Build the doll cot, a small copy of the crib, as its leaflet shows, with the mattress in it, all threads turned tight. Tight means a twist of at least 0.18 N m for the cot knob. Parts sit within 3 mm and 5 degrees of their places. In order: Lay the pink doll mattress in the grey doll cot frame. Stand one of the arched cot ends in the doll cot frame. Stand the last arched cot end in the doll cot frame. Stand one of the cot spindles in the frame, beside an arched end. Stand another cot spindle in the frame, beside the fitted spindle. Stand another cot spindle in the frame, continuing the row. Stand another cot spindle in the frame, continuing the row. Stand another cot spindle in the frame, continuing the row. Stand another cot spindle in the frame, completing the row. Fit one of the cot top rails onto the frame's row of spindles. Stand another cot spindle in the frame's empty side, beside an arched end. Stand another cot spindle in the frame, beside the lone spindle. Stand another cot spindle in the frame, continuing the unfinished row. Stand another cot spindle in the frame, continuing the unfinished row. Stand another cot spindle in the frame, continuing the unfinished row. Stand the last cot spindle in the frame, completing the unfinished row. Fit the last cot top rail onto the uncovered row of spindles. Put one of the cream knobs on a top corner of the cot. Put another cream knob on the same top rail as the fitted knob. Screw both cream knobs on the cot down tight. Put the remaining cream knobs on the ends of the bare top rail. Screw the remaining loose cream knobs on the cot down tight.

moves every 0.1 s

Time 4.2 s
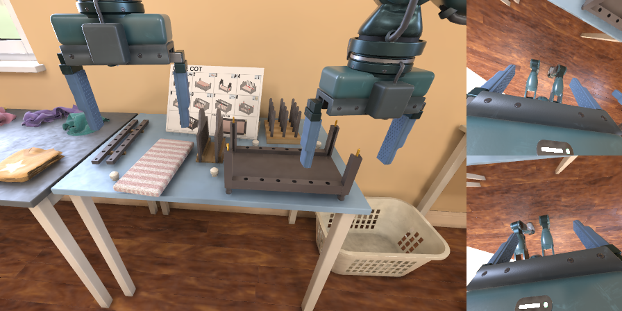C533 R542546316500600500600500508110e607504282 L468533320500600500600500506110e408492276 E496533

hold
R500497500 L500497500
R500491500e500491500 L500491500e500491500
R500483500e500482500 L500483500e500482500
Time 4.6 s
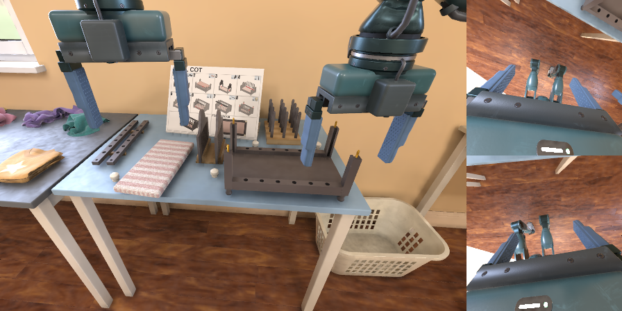C533 R542546316500600500600500508110e607505282 L468533320500600500600500506110e408493276 E496533

R500476500e500477500 L500476500e500477500
R500474500e499477500 L500474500e501477500
R500474500e499477500 L500474500e501477500
R500477500e500478500 L500477500e500478500
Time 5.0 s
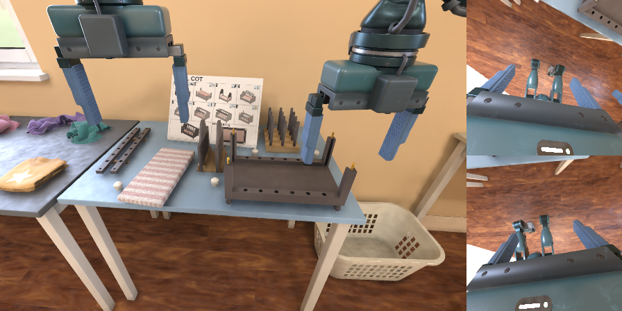C533 R542544316500600500600500508110e606504282 L468532320500600500600500506110e409492276 E496533

R500479500e500478500 L500479500e500478500
R500483500e501479500 L500483500e499479500
R500489500e501485500 L500490500e498484500
L500497500e499494501
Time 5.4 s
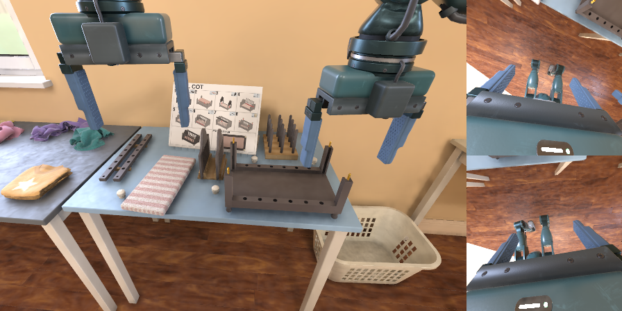C533 R542546316500600500600500508110e607504282 L468534320500600500600500506110e408492276 E496533

hold
hold
hold
hold
R500500500 B503500500
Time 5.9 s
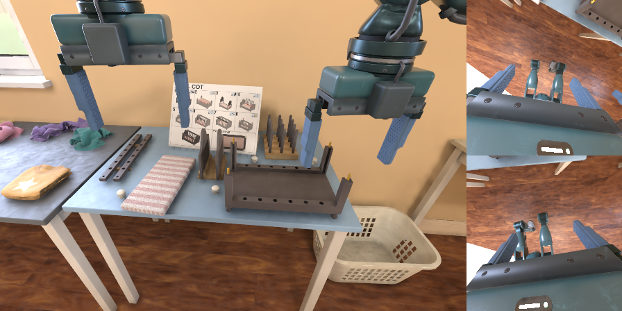C533 R542546316500600500600500508110e607504282 L468533320500600500600500506110e408492276 E496533

B510500502
B521500504
B533501505
B543501506
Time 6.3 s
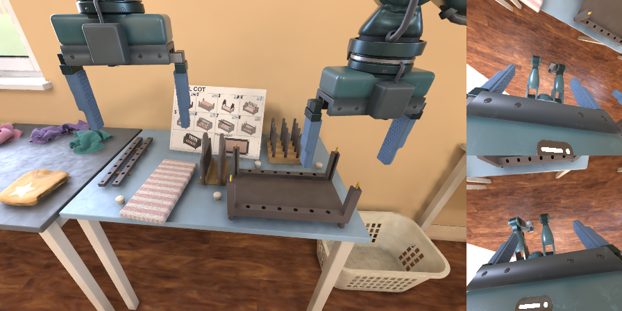C533 R542546316500600500600500508110e607504280 L468533320500600500600500506110e408492274 E496533

B550501507
B557502509
B562502510
B567502511
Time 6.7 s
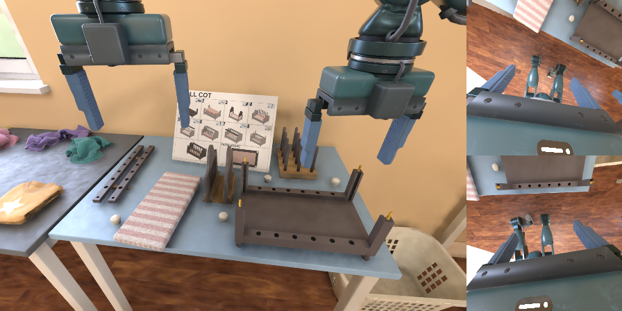C533 R542546316500600500600500508110e607504278 L468533320500600500600500506110e409492273 E496533

B569502511
B569502510
B567502510
B564502510
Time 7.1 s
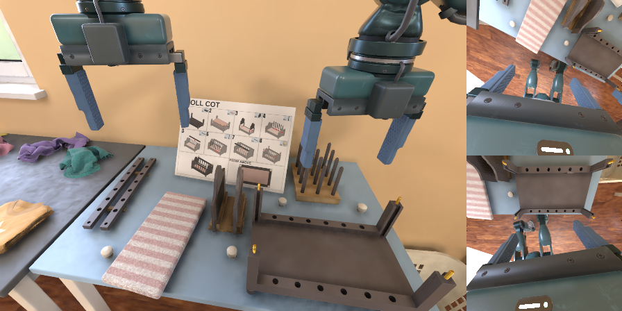C533 R542546316500600500600500508110e607504278 L468533320500600500600500506110e409492273 E496533

B558501509
B552501508
B544501507
B536501506
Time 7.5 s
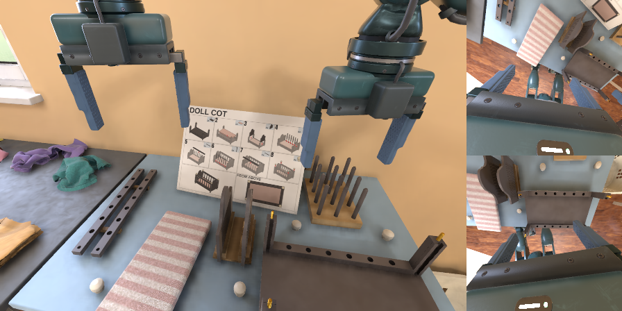C533 R542546316500600500600500508110e607504279 L468534320500600500600500506110e408492274 E496533

B525501504
B515500502
hold
hold
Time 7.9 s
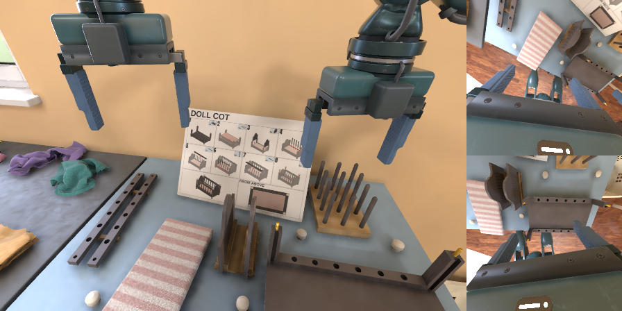C533 R542546316500600500600500508110e607504282 L468533320500600500600500506110e408492276 E496533

hold
hold
hold
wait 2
E498505
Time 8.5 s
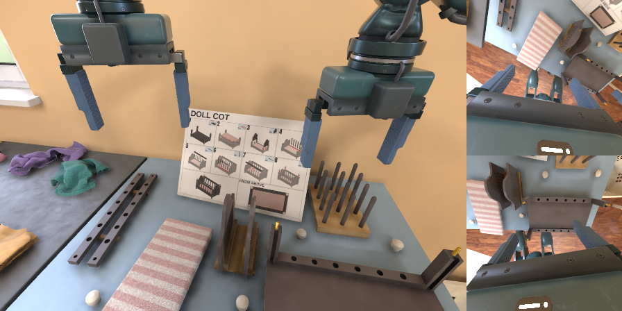C533 R542546316500600500600500508110e607504282 L468533320500600500600500506110e408492276 E496533

E489525
E478552
E470572
E471570
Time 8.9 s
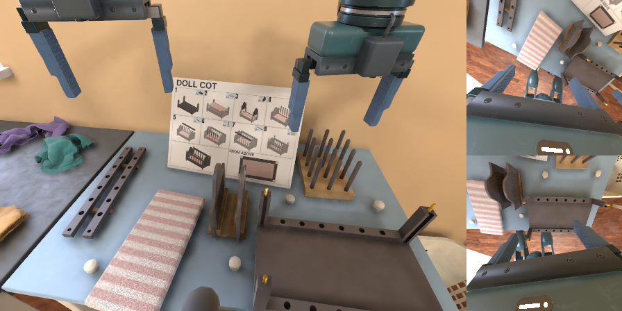C543 R536543320500600500599500514110e603500291 L462530319500600500599500513110e405488271 E492542

E480548
hold
hold
hold
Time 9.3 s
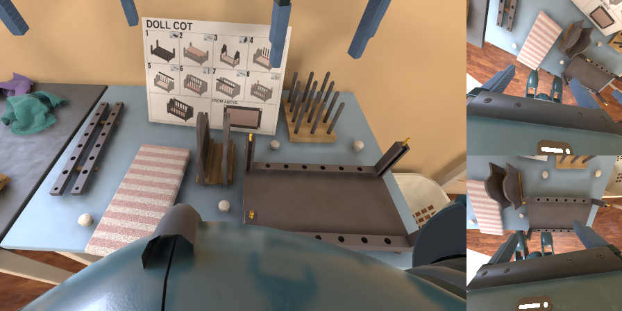C552 R529540324500600500598500521110e598497299 L456527318500600500598500520110e402485267 E488552

hold
hold
hold
L498512493499492500491
L495525487499484500482
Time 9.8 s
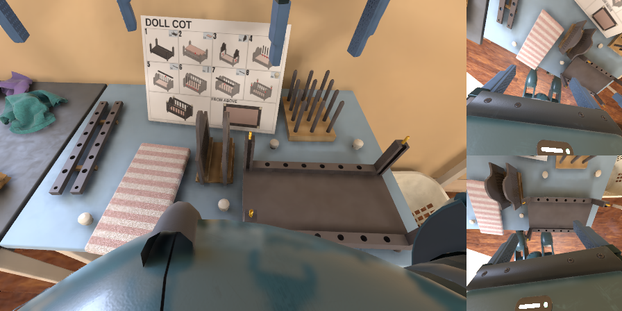C552 R529540325500600500598500521110e598497299 L456530316500600499596500528103e401485266 E488552

L493535482499475501500
L493537480498469501484e487502487
L494536480498467501500e490500488
L494533482498466501492e492499489
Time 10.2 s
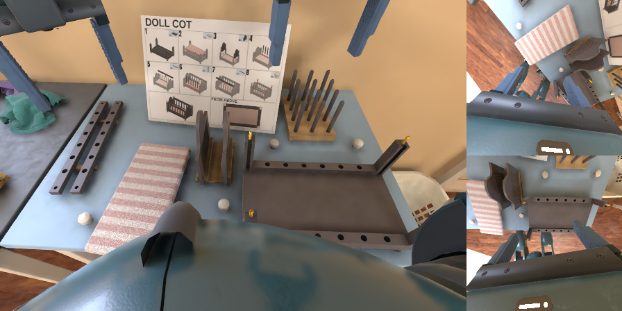C552 R529539325500600500598500521110e598497300 L453545308499600497575503566078e396487262 E488552

L494532483498465501500e494499491
R498501501500500500491 L494530484498465502500e496498493
R489507504500501500500 L494529484498466502500e498498494
R477514508500502500486 L495528485498466502500e500497495
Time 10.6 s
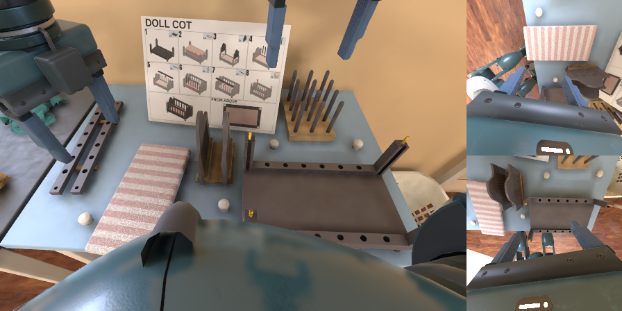C552 R526542326500600500598500520097e597497301 L450558301499600493533507594075e394486258 E488552

R464521512500504500500 L494527486498466503500e497503499
R455526516500505500491 L494527486498465503500e495507502
R450529517500506500500 L495527486498465503500e492510503
R449529517501508500492 L495527485498466504500e490514505
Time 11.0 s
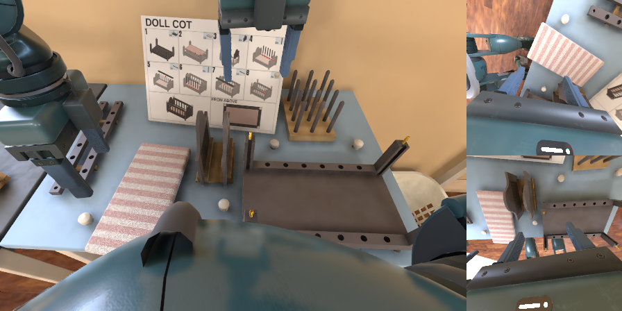C552 R507552332500600499599500513079e581496310 L448570295499599489483510598075e392488258 E488552

R449529517501508500500 L495527485498466504500e489518506
R449529518501508501500 L494528485498465504500e486522507
R449529518501509501500 L494529485499465505500e487523507
R449529518501509501500 L494529484499466505500e487525506
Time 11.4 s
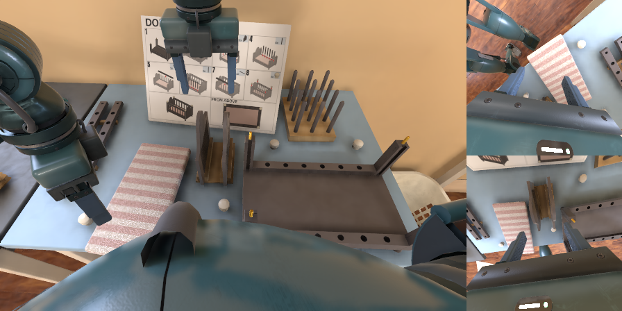C552 R486564340500600500600500500075e559499317 L445582288498599486437509577075e387497261 E488552

R449529517501508500500 L494531483499466505500e486528505
R449528517501508500500 L494533483499466506500e487530507
R449529517501507501500 L493536481498467506500e486535506
R452530517501506501500 L493537480498468506500e487536504
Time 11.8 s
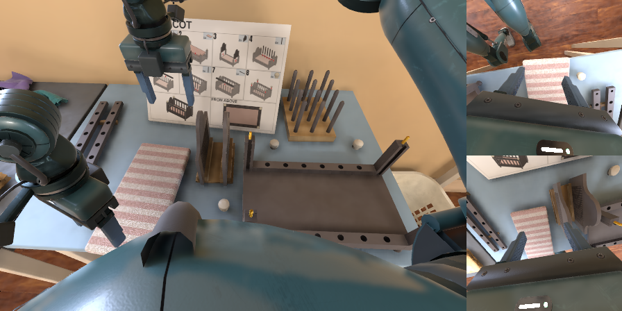C552 R464577347500600500599500489075e535509319 L443597280497598482408504538075e381510264 E488552

R462533513501504501500 L493534481499473505500e488534500
R474538509500503501500 L494527485500481504500e491527498
R484547507 L497515491500490502500
R490552505
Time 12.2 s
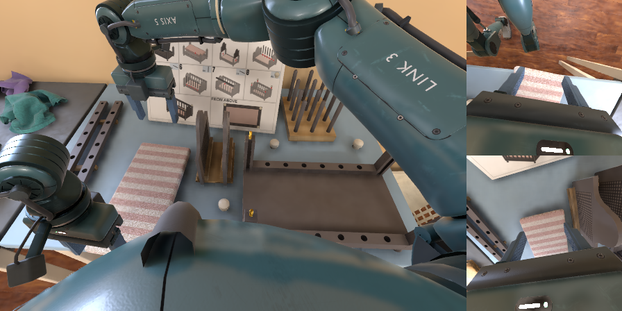C552 R455592350500600499599500485075e520523317 L441606275497598481401500515075e377520264 E488552

R493545503
R496532502 L500500500
R497517501501500500500
hold
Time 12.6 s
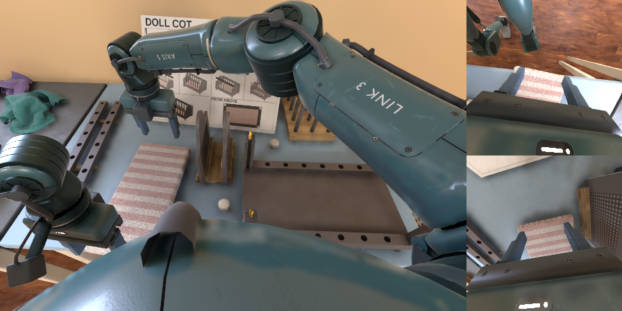C552 R453606351500600499599500485075e516533316 L441606275497598481401500515075e377521264 E488552

R500500500
hold
hold
hold
R501508508504500500500 L499506496496500501500
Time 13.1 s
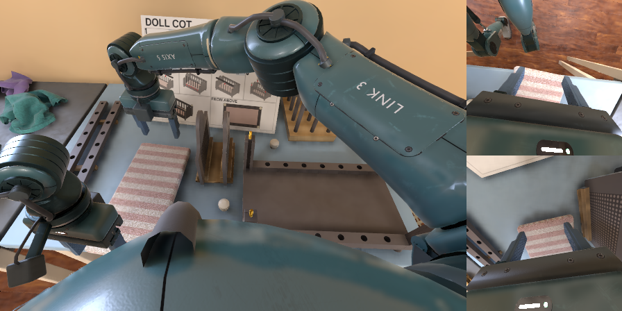C552 R453606351500600500599500485075e516533316 L441606275497598481401500515075e377521264 E488552

R502516515507500500500 L499511492491500502500e503512510
R502523514507500499500 L498515490488500502500e503520511
R502525511506500499500e497518498 L497517490488501502500e505519512
R500525505 L498523493492501501500
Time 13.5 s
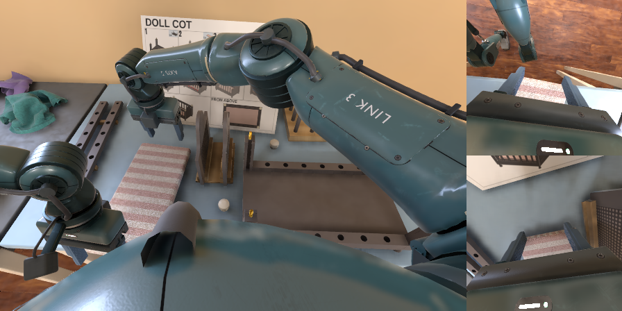C552 R453614356501600508599500485075e515538315 L440611272495595468401500516075e379527268 E488552

R500522500 L500526498496500501500
R499514494 L500522503
R499506492 L501513508
R499501492 L502505509
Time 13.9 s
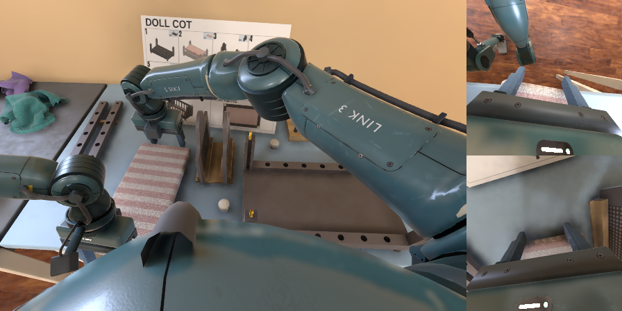C552 R453622355501599510599500485075e514542315 L440620272493593463401499516075e381532272 E488552

R499500493 L502501509
R499500493
L501500507
hold
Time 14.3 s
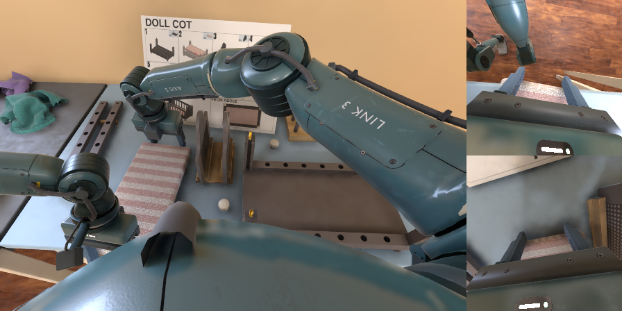C552 R454621355502599512599500484076e515541316 L440621273493592462401499516075e382533273 E488552

R497502493
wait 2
R497487493 L500485507
R497471493 L500469507
R497456492 L501454506
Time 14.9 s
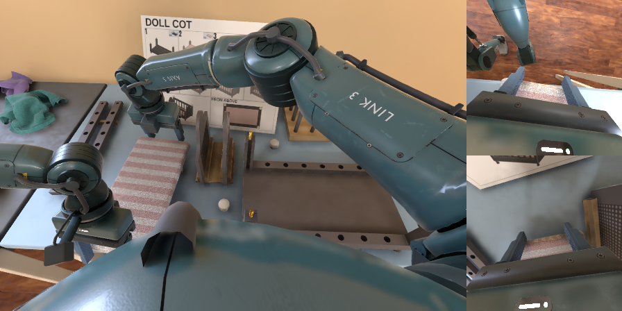C552 R454613355502599512599500484076e516537316 L440613273493592462401499517075e381530272 E488552

R498449492498500500500 L501446506e494470485
R498446492 L501443506e495469484
R498445492 L501442506e496471483
R500447491 L503444505502500499500e499474485
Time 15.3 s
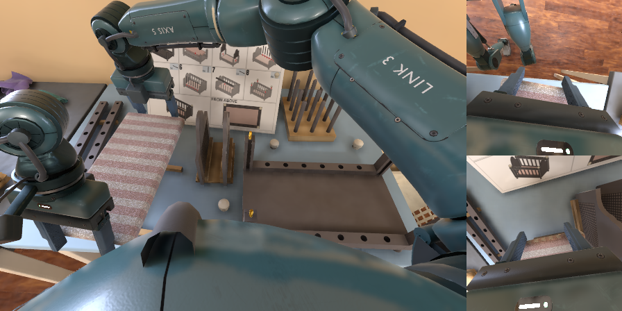C552 R454593355502599512599500484076e519524317 L440593273493592462401499517075e379518265 E488552

R507450491498502501500 L506447506502501499500e502475490
R525462489498506501500 L515459506501505499500
R544475487497509501500 L524473506501509499500
R560487485497513501500 L528485508501513499500
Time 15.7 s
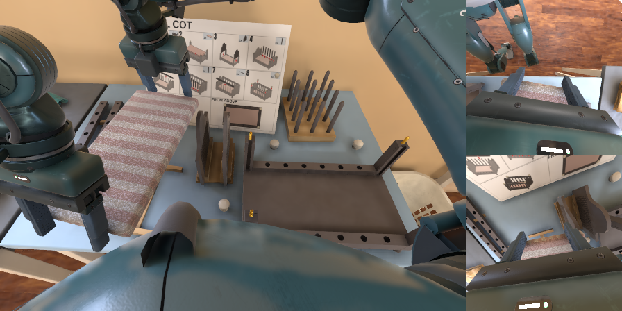C552 R468576353502599512597501475076e532512319 L447576273489592463404499526075e383510266 E488552

R566494483497516501500 L528492509502516499500
R566498481498518500500e563480498 L526496511502517499500
R562498480498518500500e557482492 L523497512501517499500
R559498479497518500500e555486489 L521497514501518499500
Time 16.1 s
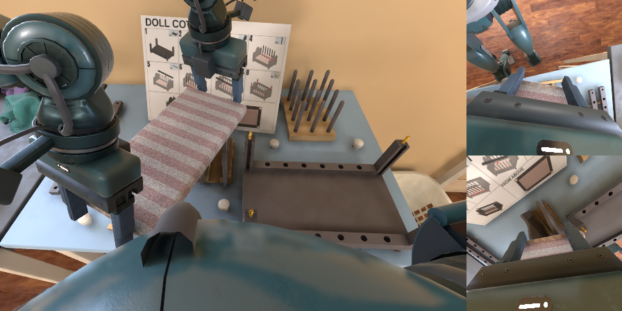C552 R496574348505599511588501452076e559503319 L456574276480592466413500549075e394506277 E488552

R557498478497518501500e553490487 L521497515502518499500
R555498477498519501500 L521497517502518499500
R552498476498519500500 L521497517502518499500
R549498476498518500500 L521497518502518498500
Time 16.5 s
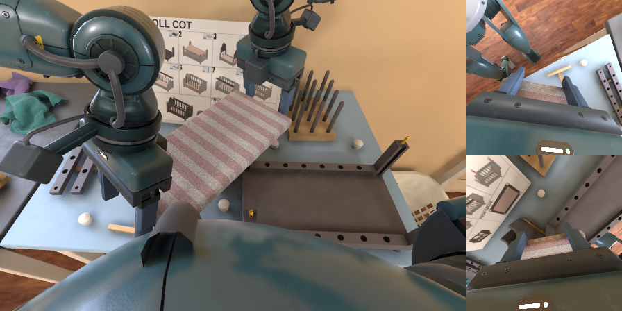C552 R518574341507599509574501433076e581500312 L462574280473592471426499568075e404506285 E488552

R548498475498518501500 L522498520502518498500
R547498474499519501500 L524498521501518499500
R546498473499519501500e546516473 L526497521501518499500
R544498473499518501500e545522471 L527497522501518498500
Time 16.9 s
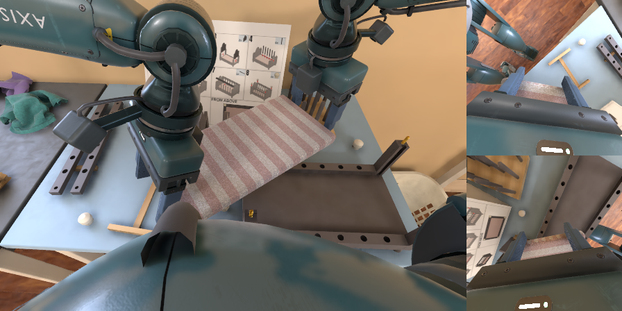C552 R541574330509599507552501415076e602504301 L471573288466592480449500586075e415506291 E488552

R544498472498518501500e545530469 L530497522501518498500e530498510
R544498472499519501500e542533465 L533497523501518498500
R544498471499519501500 L535497523502518498500
R543498471499518501500 L538497522501518497500
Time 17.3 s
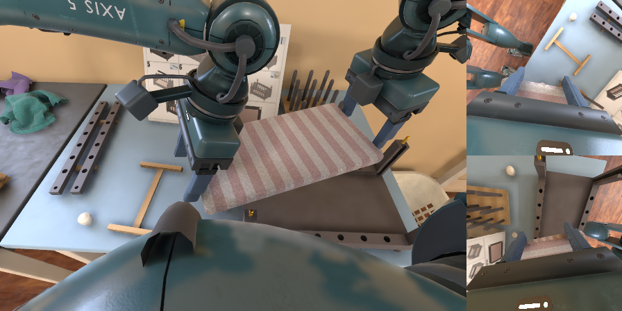C552 R561573320510599504528501404076e620518286 L483572297462592489473500596075e428506295 E488552

R544498471499518501500 L542497522501518498500
R546498471499518501500 L548497522501517498500
R548500471499518501500 L552499521501517498500
R542510476499515501500e509547453 L550508517501514498500
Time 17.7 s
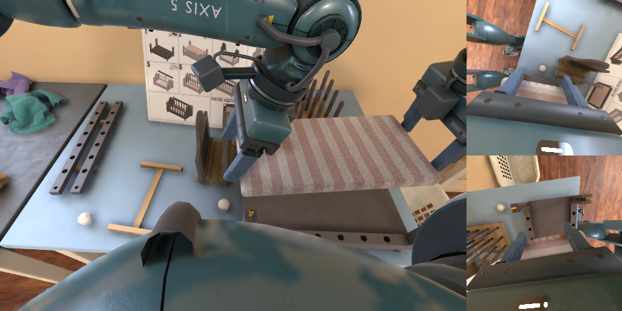C552 R582573308511599502504501400076e630540266 L500572306461592499497500600075e445509297 E488552

R533521482499511501500e505531454 L543519512501510498500
R519528489499506501500e502512465 L529527506500506497500
R506528495e500499480 L516528502
R499518499 L508518500
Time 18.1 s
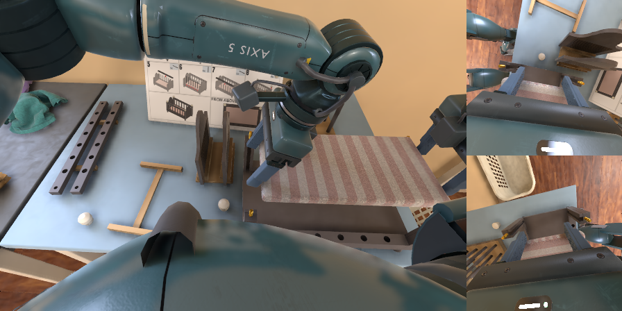C552 R590584305511599500496501400076e632548251 L509583308461592501505501600075e457515298 E488552

L506506499501500498500
R496500499500500501500
hold
R496500500
hold
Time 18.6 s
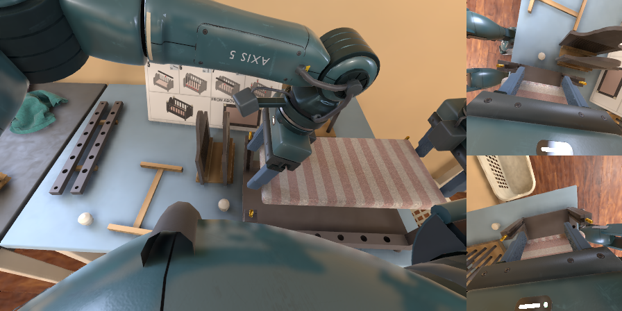C552 R590584305511599500496501400076e632548250 L509584308461592502505500600075e457516298 E488552

R496502500 L505501500
R494510500 L504509500
R494520499e501492497 L503519500
R494530499e501492496 L504530500
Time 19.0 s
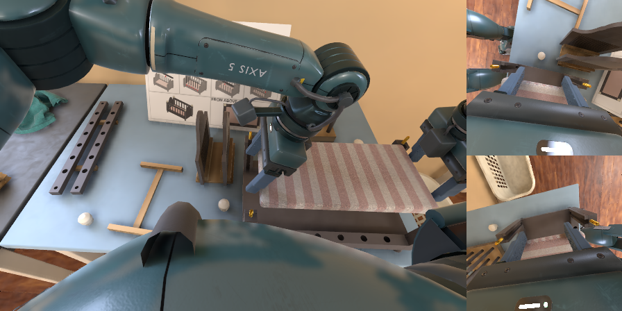C552 R590590305511599500496501400076e632546249 L509589308461592502505500600075e457518299 E488552

R495537499e500495498 L504537499
R496541500e500497500 L505539499
R496539499500500501500e501497501 L505538499
R496533499 L505532499
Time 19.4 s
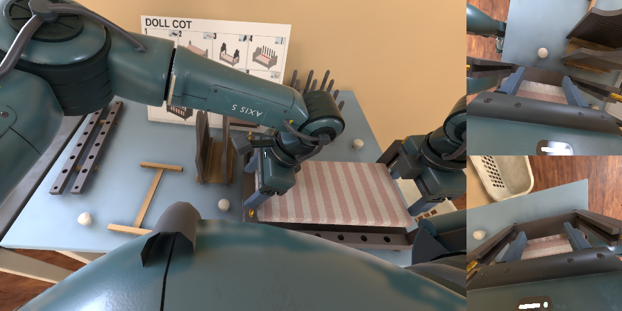C552 R590606305512599500495501400076e632545248 L508606308461592502505500600075e459527300 E488552

R496526499 L505526499e503519501
R496521499 L505520500e502520501
R496517499e500496507 L504516499e500517502
R496510500 L504509499e501511501
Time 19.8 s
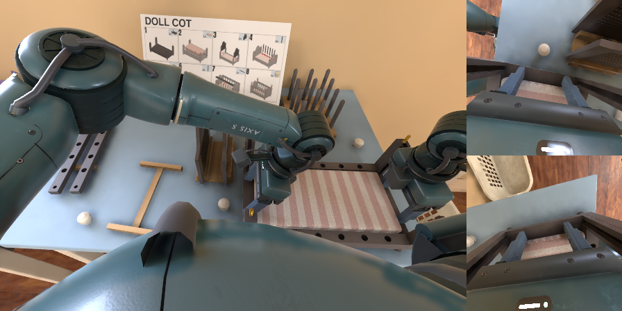C552 R590613305512599500495501400076e632543250 L508612308462592502506500600075e460534301 E488552

Re500495504
hold
hold
R503501499 L498499500
